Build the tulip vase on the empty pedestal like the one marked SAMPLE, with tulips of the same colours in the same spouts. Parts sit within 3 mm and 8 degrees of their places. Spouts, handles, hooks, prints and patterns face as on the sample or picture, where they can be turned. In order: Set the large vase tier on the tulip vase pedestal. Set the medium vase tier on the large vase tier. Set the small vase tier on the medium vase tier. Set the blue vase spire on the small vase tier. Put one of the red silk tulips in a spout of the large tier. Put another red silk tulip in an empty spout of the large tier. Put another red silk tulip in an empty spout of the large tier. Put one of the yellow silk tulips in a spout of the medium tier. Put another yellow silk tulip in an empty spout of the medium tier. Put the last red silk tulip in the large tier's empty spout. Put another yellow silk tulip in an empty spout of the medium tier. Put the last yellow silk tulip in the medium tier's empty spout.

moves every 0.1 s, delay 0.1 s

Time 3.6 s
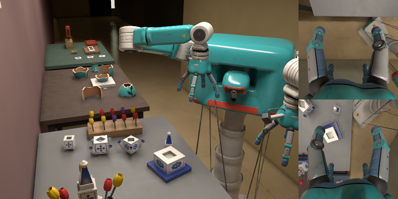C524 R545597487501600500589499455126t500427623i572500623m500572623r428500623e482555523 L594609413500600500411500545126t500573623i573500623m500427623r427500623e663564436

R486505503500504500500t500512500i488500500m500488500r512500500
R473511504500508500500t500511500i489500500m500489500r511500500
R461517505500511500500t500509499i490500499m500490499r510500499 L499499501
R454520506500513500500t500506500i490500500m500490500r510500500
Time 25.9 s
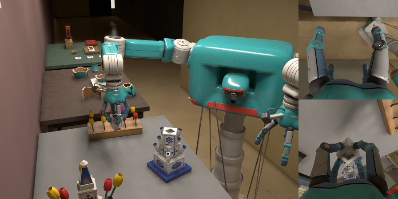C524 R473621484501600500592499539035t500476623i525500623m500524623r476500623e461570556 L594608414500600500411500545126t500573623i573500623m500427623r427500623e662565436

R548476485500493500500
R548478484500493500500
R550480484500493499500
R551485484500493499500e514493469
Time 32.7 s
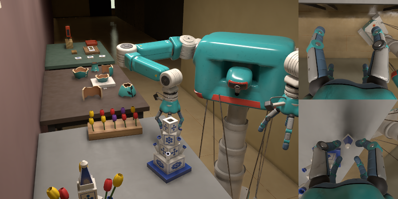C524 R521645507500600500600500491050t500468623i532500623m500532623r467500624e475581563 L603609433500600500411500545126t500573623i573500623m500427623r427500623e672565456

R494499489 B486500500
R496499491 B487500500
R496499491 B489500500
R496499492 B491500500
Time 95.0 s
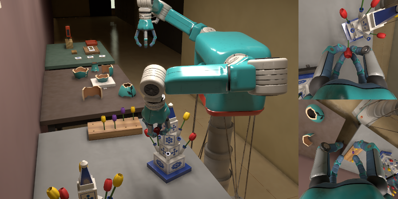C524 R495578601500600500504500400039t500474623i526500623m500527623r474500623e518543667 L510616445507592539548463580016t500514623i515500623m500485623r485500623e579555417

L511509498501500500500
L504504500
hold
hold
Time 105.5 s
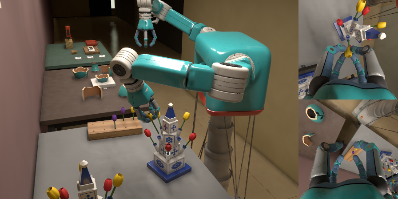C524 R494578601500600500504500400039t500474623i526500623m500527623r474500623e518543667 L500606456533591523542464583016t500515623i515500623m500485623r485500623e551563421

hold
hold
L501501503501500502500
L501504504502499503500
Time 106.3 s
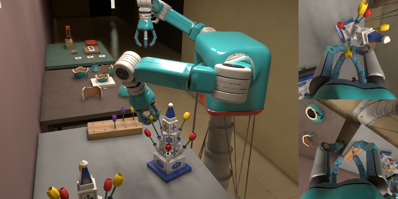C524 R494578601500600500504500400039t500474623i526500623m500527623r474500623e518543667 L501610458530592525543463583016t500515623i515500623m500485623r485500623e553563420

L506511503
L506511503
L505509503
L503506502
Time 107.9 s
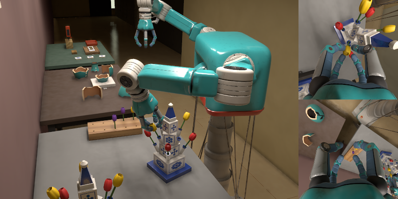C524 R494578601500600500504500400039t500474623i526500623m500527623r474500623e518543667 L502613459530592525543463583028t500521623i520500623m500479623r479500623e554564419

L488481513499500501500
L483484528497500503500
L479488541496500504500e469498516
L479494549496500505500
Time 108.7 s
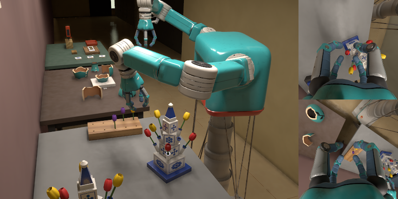C524 R494578601500600500504500400039t500474623i526500623m500527623r474500623e518543667 L488609492520597516546476585039t500526623i526500623m500474623r474500623e530565434

L493514553496500505500
L494516552496500505500e470503534
L495517552497500505500
L496517552497500505500
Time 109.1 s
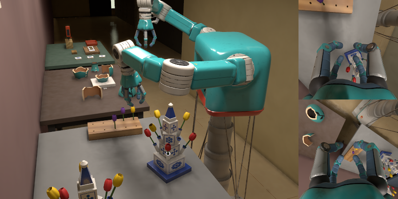C524 R494578601500600500504500400039t500474623i526500623m500527623r474500623e518543667 L485616514513598511547484587039t500526623i526500623m500474623r474500623e517568447

L496517552497500505500
L496517552496501505500
L496517552496500505500
L496517552496500505500
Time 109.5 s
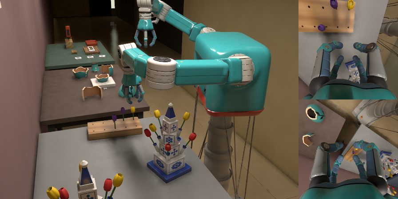C524 R494578601500600500504500400039t500474623i526500623m500527623r474500623e518543667 L482624536507600505549492587039t500526623i526500623m500474623r474500623e507571467

L496518550497500505500
L497520545497500505500
L497522538498500504500
L498521523
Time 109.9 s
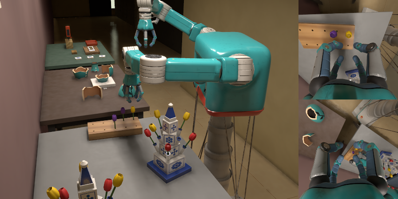C524 R494578601500600500504500400039t500474623i526500623m500527623r474500623e518543667 L480634556501600500549499587039t500526623i526500623m500474623r474500623e503574487

L500517509500500501500
L501509501
hold
hold
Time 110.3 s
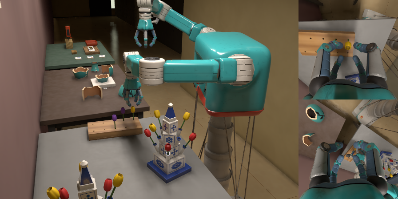C524 R494578601500600500504500400039t500474623i526500623m500527623r474500623e518543667 L480639558500600500549500587039t500526623i526500623m500474623r474500623e503577489

hold
L501505499t500495500i495500500m500505500r505500500
L500512499499500500500m500506500
L501517499t500495500i494500500m500506500r506500500
L501518500t500495500i494500500m500506500r506500500
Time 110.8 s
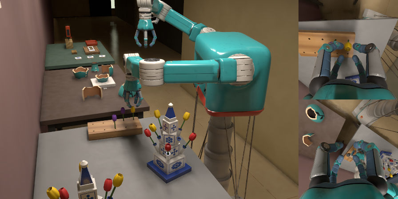C524 R494578601500600500504500400039t500474623i526500623m500527623r474500623e518543667 L480642558500600500549500587030t500522623i522500623m500478624r477500623e503580490

L501513500t500495500i494500500m500506500r506500500
L500505500t500495500i494500500m500506500r506500500
L501501500t500495500i494500500m500506500r506500500
Lt500495500i496500500m500506500
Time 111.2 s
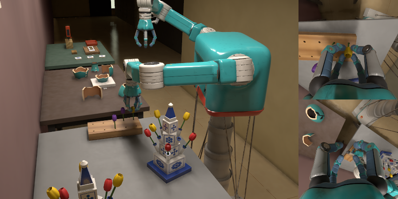C524 R494578601500600500504500400039t500474623i526500623m500527623r474500623e518543667 L480647558500600500549500587019t500516624i517500624m500484624r483500624e503582490

Lt500497498i494500497m500506497r506500497
hold
L501499499r505500497
L501495500i496500498m500504498
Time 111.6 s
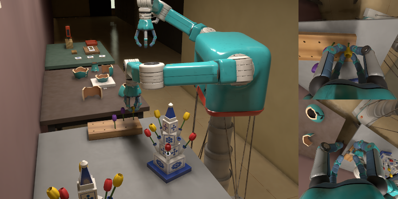C524 R494578601500600500504500400039t500474623i526500623m500527623r474500623e518543667 L480647558500600500549500587017t500515623i515500623m500485624r485500623e503582490

L501490500
L501483500
L502475498
L508465490501500501500
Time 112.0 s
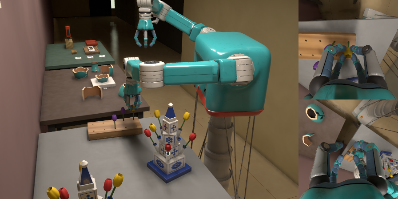C524 R494578601500600500504500400039t500474623i526500623m500527623r474500623e518543667 L480643558500600500549500587016t500515623i515500623m500485623r485500623e503578489

L515458482503500502500
L519454476504500502500
L521453474503500502500
L522453473503500502500
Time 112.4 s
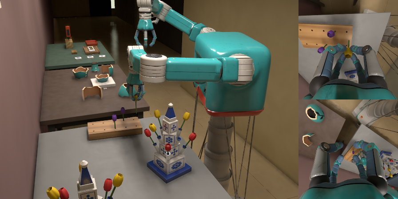C524 R494578601500600500504500400039t500474623i526500623m500527623r474500623e518543667 L486625550497600504549498587016t500515623i515500623m500485623r485500623e505568475

L522454472503500502500
L523455470504500502500
L524458468504500502500e521477461
L524462464503500502500
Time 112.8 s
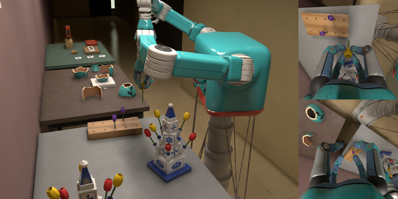C524 R494578601500600500504500400039t500474623i526500623m500527623r474500623e518543667 L495606537493599509549495587016t500515623i515500623m500485623r485500623e512558459

L525467461503500502500
L526473457504500502500
L526478454504500502500
L526483452503500502500
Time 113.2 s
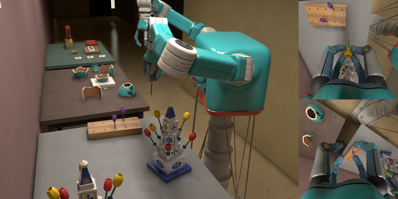C524 R494578601500600500504500400039t500474623i526500623m500527623r474500623e518543667 L506593520489598515549492587016t500515623i515500623m500485623r485500623e528553440

L526488451503500502500
L526494450504500502500
L525497449504500502500
L525498448503500502500
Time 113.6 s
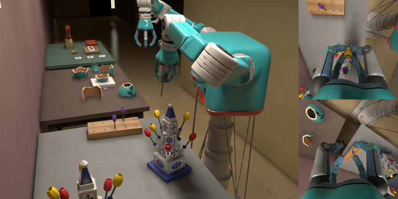C524 R494578601500600500504500400039t500474623i526500623m500527623r474500623e518543667 L516590499486597520550489586016t500515623i515500623m500485623r485500623e556553422

L525498448503500503500
L525499448503500503500e601485502
L525499448503500503500
L524501447504500503500
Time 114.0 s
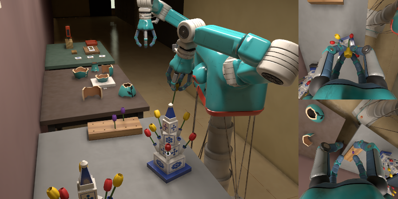C524 R495578601500600500504500400039t500474623i526500623m500527623r474500623e518543667 L527590477483595525550487586016t500515623i515500623m500485623r485500623e598548421

L521505447503500502500
L516511451503500502500
L510517458503500503500
L500524471502500503500
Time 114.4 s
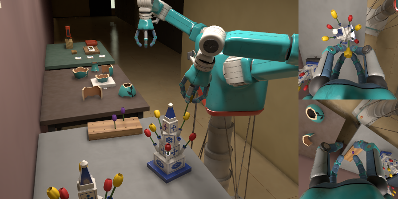C524 R495578601500600500504500400039t500474623i526500623m500527623r474500623e517543667 L535593456479593530550484585016t500515623i515500623m500485623r485500623e619548430

L492529485502501502500
L490526494
L492519498
L496509501
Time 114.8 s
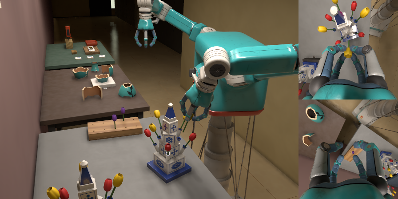C524 R494578601500600500504500400039t500474623i526500623m500527623r474500623e518543667 L532605450477591533552482584016t500515623i515500623m500485623r485500623e616548428

L500502501
hold
hold
L502502503502499502500
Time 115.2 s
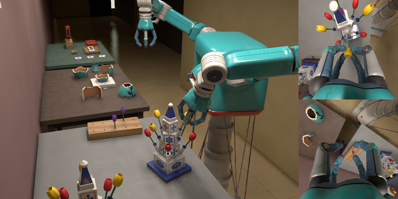C524 R495578601500600500504500400039t500474623i526500623m500527623r474500623e518543667 L531606450477592533552483584016t500515623i515500623m500485623r485500623e616548428

L502505505503498504500
L501506505502498504500
L500507504
L499509504
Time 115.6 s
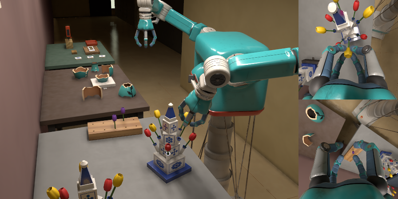C524 R495578601500600500504500400039t500474623i526500623m500527623r474500623e518543667 L531609452472589535550482585016t500515623i515500623m500485623r485500623e618548429

L498510504e494503496
L497511504i495501498r504501498
L497511505
L498509504
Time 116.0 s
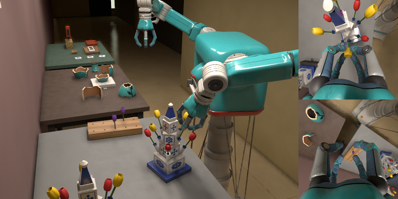C524 R495578601500600500504500400039t500474623i526500623m500527623r474500623e518543667 L530614454472589535550482585016t500515623i515500623m500485623r485500623e615549427

L499507503
hold
L500500501
hold
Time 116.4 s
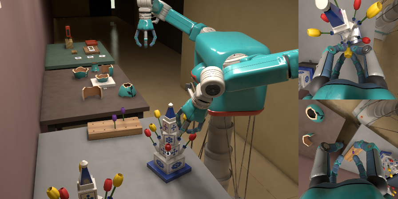C524 R495578601500600500504500400039t500474623i526500623m500527623r474500623e518543667 L530616455472589535550482584016t500515623i515500623m500485623r485500623e614549427

L500499500
hold
hold
hold
L500499500
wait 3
Lt500499500i498501499m500502499r502501499
L500500500t500499500i499500500m500501500r501500500
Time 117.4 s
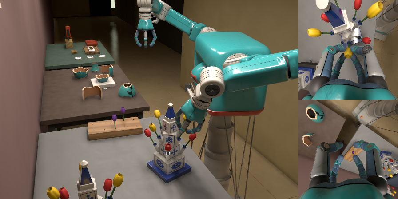C524 R495578601500600500504500400039t500474623i526500623m500527623r474500623e518543667 L529616455472589535550482585016t500515623i515500623m500485623r485500623e614549427

Lt500502500i502500500m500498500r499500500
L501498499t500503500i503500500m500497500r497500500
L503493498t500504500i504500500m500496500r496500500
L504488497t500508500i508500500m500491500r492500500
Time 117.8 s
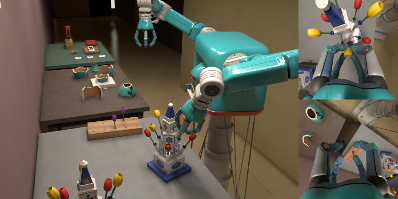C524 R495578601500600500504500400039t500474623i526500623m500527623r474500623e518543667 L529616455472589535550482585021t500518623i517500623m500483624r483500623e614549427

L505479495t500508500i508500500m500491500r492500500
L505471494
L504467496
L502467498
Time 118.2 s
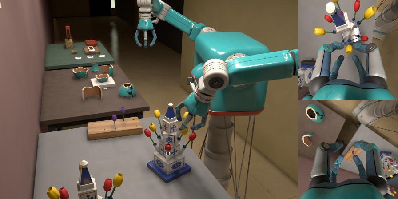C524 R495578601500600500504500400039t500474623i526500623m500527623r474500623e518543667 L531607452472589535550483585038t500526623i525500623m500474624r475500623e618549429

L501474500
L500483500
L500492500
hold
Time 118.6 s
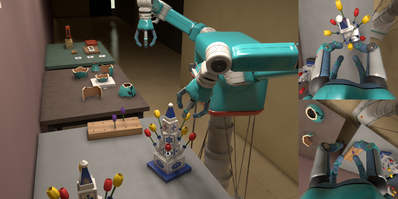C524 R495578601500600500504500400039t500474623i526500623m500527623r474500623e518543667 L531598452472590535550483585039t500526623i526500623m500473624r474500623e619549429

L501499500
hold
hold
hold
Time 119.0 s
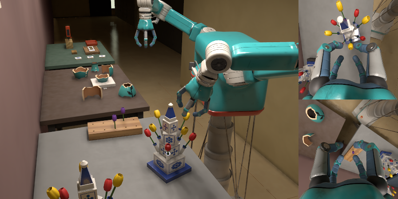C524 R495578601500600500504500400039t500474623i526500623m500527623r474500623e518543667 L531597452472590535550482585039t500526623i526500623m500473624r474500623e619549429

hold
hold
hold
hold
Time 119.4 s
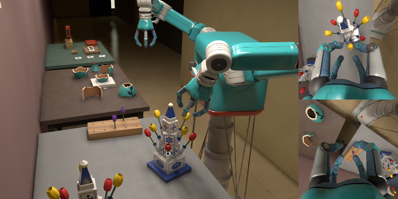C524 R495578601500600500504500400039t500474623i526500623m500527623r474500623e518543667 L531598452472590535550482585039t500526623i526500623m500473624r474500623e619549429

done
